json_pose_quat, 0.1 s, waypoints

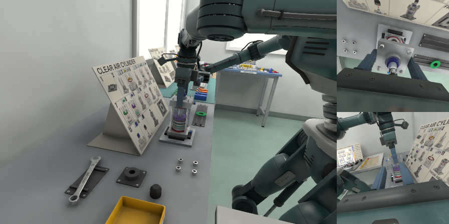R 424 -256 967, 12 99 -1, 99 -12 0, 34. L 448 -64 928, 1 0 -100, -5 -100 0, 75. Base. Camera 376 608 1143, 16 -92 -37, -98 -20 7
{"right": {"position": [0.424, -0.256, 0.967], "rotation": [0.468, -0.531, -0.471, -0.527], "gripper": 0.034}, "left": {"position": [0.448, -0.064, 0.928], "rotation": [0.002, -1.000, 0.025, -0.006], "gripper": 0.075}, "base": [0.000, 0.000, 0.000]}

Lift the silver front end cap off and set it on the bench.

{"right": {"position": [0.424, -0.257, 0.967], "rotation": [0.467, -0.531, -0.472, -0.527]}, "left": {"position": [0.448, -0.065, 0.929], "rotation": [0.001, -1.000, 0.020, -0.006], "gripper": 0.065}}
